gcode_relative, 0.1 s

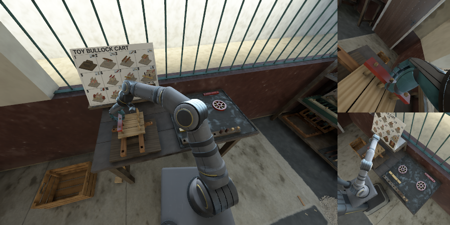R 408 421 943, -1 1 -100, -20 98 1, 17, tips 13 23 104, 18 53 105, 4 53 105. Base. Camera 17 157 1448, 65 -2 -76, -3 -100 0

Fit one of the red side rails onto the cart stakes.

G91 G1 X0.0 Y0.0 Z0.0 A0.0 B0.0 C0.0 S3.4
M100 (thumb) -1.0 -8.0 1.0
M100 (index) 1.0 4.0 1.0
M100 (middle) 0.0 2.0 1.0
